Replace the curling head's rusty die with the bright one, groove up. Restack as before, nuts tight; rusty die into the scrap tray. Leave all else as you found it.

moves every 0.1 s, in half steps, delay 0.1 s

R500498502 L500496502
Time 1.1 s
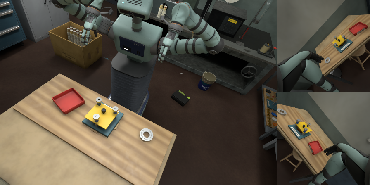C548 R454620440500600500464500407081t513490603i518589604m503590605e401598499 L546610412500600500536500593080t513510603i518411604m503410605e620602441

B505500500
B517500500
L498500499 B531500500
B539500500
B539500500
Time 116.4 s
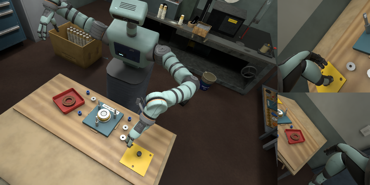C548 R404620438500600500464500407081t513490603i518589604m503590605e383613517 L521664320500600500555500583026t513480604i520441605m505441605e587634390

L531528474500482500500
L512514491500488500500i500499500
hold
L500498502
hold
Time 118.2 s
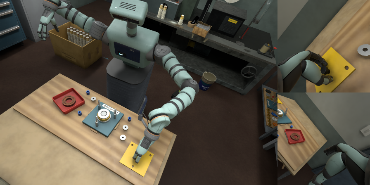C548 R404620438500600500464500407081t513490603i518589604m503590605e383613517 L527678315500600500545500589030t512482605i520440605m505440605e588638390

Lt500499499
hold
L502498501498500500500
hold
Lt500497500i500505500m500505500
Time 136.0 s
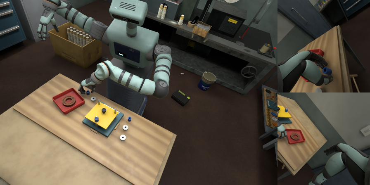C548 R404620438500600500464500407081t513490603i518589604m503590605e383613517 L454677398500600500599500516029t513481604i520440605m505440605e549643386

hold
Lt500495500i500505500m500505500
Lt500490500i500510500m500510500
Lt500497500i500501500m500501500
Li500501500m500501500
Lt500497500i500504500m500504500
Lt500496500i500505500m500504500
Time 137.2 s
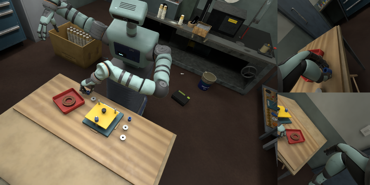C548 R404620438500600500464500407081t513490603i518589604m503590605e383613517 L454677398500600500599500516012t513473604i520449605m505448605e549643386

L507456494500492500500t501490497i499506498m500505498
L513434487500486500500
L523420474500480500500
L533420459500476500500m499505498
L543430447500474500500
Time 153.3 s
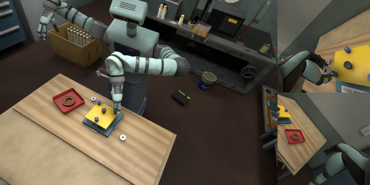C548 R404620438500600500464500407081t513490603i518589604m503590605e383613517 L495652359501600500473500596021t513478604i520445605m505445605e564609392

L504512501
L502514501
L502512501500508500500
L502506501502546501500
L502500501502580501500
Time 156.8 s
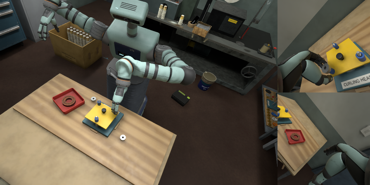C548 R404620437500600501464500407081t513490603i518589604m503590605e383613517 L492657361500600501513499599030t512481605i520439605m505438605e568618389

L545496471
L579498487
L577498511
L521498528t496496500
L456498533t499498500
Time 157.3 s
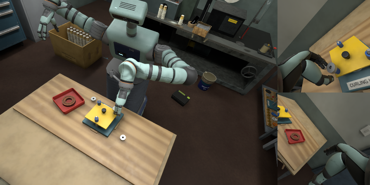C548 R404620438500600500464500407081t513490603i518589604m503590605e383613517 L502656358500600500513500599029t513483605i520441605m506441606e580619391

L424498516t500499500
L425498497
L479496480500500500500
L545496471
L579498487
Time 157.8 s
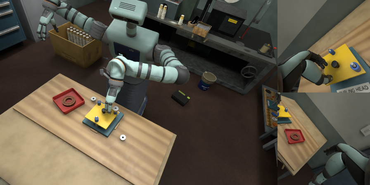C548 R403620438500600500464500407081t513490603i518589604m503590605e383613517 L491657358501600501513499599027t513481605i520441605m506440606e572619389

L577498511
L521498526t496496499
L456498533t499499500
L424498516
L425498497
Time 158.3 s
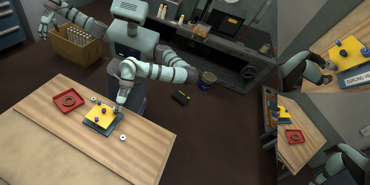C548 R405620438500600500464500407081t513490603i518589604m503590605e383613517 L496657361500600500512500599031t513481605i520435606m505438606e572618390

L481496480
L545496471
L579498487
L577498511
L521498528t496496499
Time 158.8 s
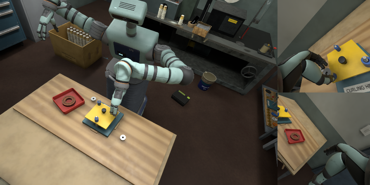C548 R404620438500600500464500407081t513490603i518589604m503590605e383613517 L500657358500600500513500599030t514483605i520441605m506440606e580619391

L457496535t499498499
L424496516
L423498496500500500500
L479498480
L545496473t500501500
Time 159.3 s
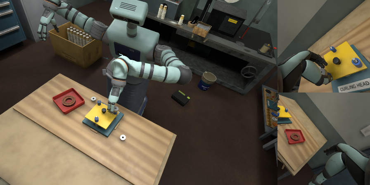C548 R404620437500600500464500407081t513490603i518589604m503590605e383613517 L490657360500600500512500599028t513480604i520440605m506439606e568618389

L579498487
L577498511
L521498526t497496500
L456496533t499498500
L424496516t500499500
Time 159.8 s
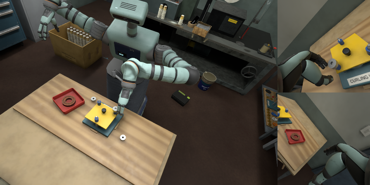C548 R405619438500600500463500407081t513490603i518589604m503590605e383613517 L500657361500600500512500599029t513481604i520440605m506440606e576618390

L423498496502500500500
L479498480e477518491
L545496473e539522499
L579498487
L577498511
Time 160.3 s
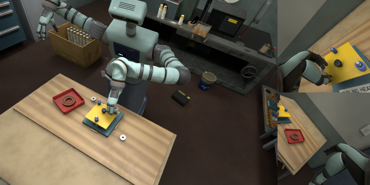C548 R403620438500600500464500407081t513490603i518589604m503590605e383613517 L493657358500600501512499599028t514481604i520441605m506440606e571620389

L521498528t496496500
L456498533
L423498514
L423498498
L480498494m500504499
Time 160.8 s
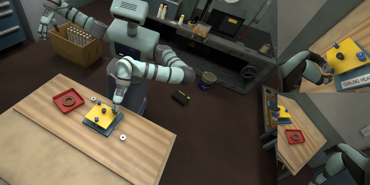C548 R404620437500600501464500407081t513490603i518589604m503590605e383613517 L492657361500600501511499599029t512481605i520439605m505438606e568619389

L542496494
L547498497
hold
L502498500t501500500
hold
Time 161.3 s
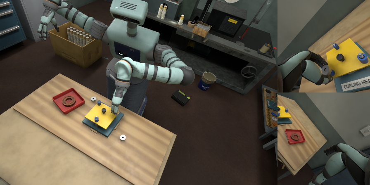C548 R405620438500600500464500407081t513490603i518589604m503590605e383613517 L496657360500600501512500599027t512481605i520441605m505440606e573619389

hold
hold
L504496501498506500500t500496500i500505500m500505500
L504496501498520500500t500494499i500502500m500503499
L502496501500550500500t501488497i499505499m500506498
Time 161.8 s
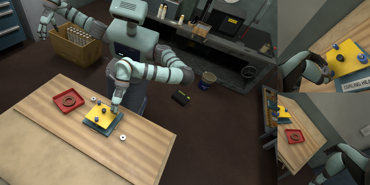C548 R404620438500600500464500407081t513490603i518589604m503590605e383613517 L495657360500600500514500599026t513480605i520442605m505441606e574620389

L502498501502580500500t501484495i499506498m500507497
L504498501500594500500t501484495i499507498m500507497
L504496501500596502500t500484495m500508497
L502496500500596502500
L502496500500596500500
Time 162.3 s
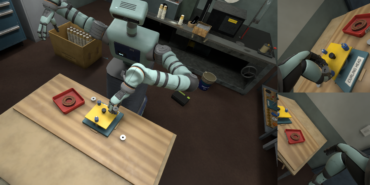C548 R404620438500600500464500407081t513490603i518589604m503590605e383613517 L496657360501600500575499566019t515475604i520444605m505443605e584630390

L500496500500596500500
L500496500500596502500
L500496502502596501500
L499496502502596500500t497484494
L499496502500596500500
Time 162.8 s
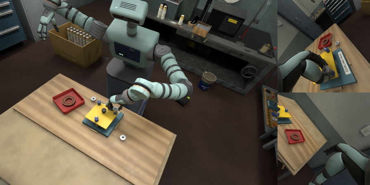C548 R404620438500600500463500407081t513490603i518589604m503590605e383613517 L496657359500600500598500482019t516476604i520444605m505444605e577639387

L499496502500590500500
L499496502500558500500
Lt495485495
hold
Lt492485495i500507498m500505498
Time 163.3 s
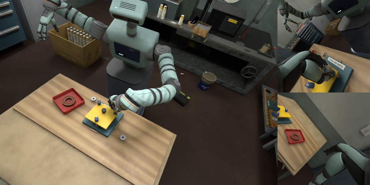C548 R404620438500600500464500407081t513490603i518589604m503590605e383613517 L496657359499600500570501429018t518475604i519444605m505445604e562637385

Lt494488497i500505499m500504499
L503496503t498496499i500502500m500501500
L505490503t500501500i500499500m500499500
L503466503500494500500i499499500m500499500
L499442506500480500500t500502500i499498500m500499500
L488446517500450500500t499504500i500496500m500497500
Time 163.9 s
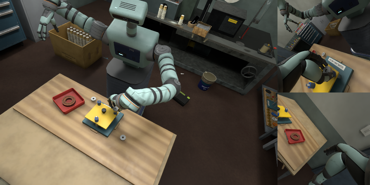C548 R404620438500600500463500407081t513490603i518589604m503590605e383613517 L496654359500600500572500430021t518477604i520443605m505443605e563635385

L472462529500422500500t497507500i500494500m500494500
L456486541500408500500t496507500i501496500
L445506552498406500500
L434526561498408500500t497502500i500499500
L427540567499410502500i500499500
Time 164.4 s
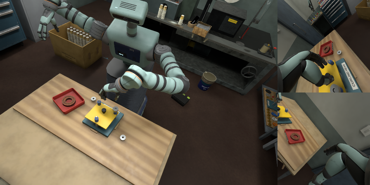C548 R404620438500600500464500407081t513490603i518589604m503590605e383613517 L485648369502600500600498502034t514484604i520437605m505437605e572629387

L427550565499410504500e456478498
L430558562501410504500e430476498
L441566553500410502500e408470503
L455568544499412502500e398468512
L472556529499426502500e411478515
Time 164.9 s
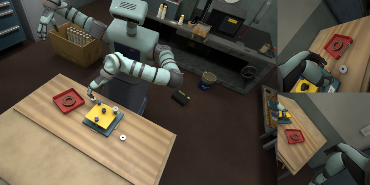C548 R404620438500600500463500407081t513490603i518589604m503590605e383613517 L467665385501600501564499576035t513485604i520436605m505437605e553621388

L486540518498444500500e431488514
L497520507498468500500
hold
L502498501
hold
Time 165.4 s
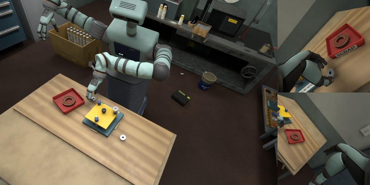C548 R404620438500600500464500407081t513490603i518589604m503590605e383613517 L463672388500600500534500594035t513485604i520436605m505437605e544619390

hold
hold
L503508503
L505520503
L505524503
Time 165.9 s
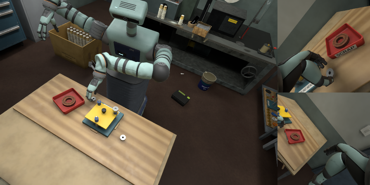C548 R404620438500600500463500407081t513490603i518589604m503590605e383613517 L463674388500600500534500594035t513485604i520436605m505437605e543620390

L503520503
L502510501
hold
L502498501
hold
Lt500498500i500503500m500502500
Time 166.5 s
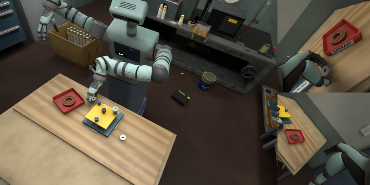C548 R404620438500600500464500407081t513490603i518589604m503590605e383613517 L463678388500600500534500594035t513485604i520436605m505437605e543622390

Lt500495500i500505500m500504500
hold
Lt500496500i500505500m500504500
Lt500497500i500504500m501504500
Lt500497500m501504500
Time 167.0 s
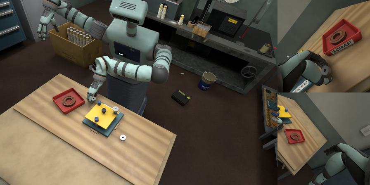C548 R404620438500600500464500407081t513490603i518589604m503590605e383613517 L463678388500600500534500594026t513480604i520442605m505441605e543622390

Lt500501500i500501500m501500500
Lt500497499i500502499m500501499
Lt500492498i500503499m499503499
Lt501490498i499504499m499504499
L504492501t500493499
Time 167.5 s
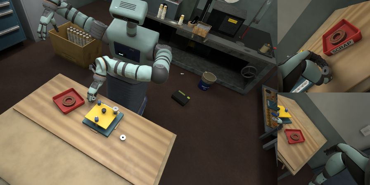C548 R404620438500600500464500407081t513490603i518589604m503590605e383613517 L463678388500600500534500594021t513478604i520445605m505443605e543622390

L506470499502496500500i499504499m500504499
L507444494502492500500t500493499i500505499m500505499
L511424485500488500500t501492498
L519414475498484500500t501491498m500505498
L528418463500480500500t501490498
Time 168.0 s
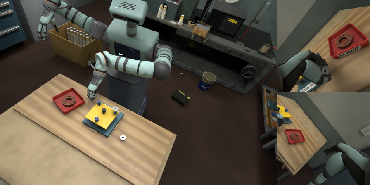C548 R404620438500600500464500407081t513490603i518589604m503590605e383613517 L465666385500600500528500596020t513478604i520446605m505444605e546612392

L534428451500478500500i499505499m500506498
L538446444500476500500
L540464443500476500500
L530484460500478500500
L516500482498482500500
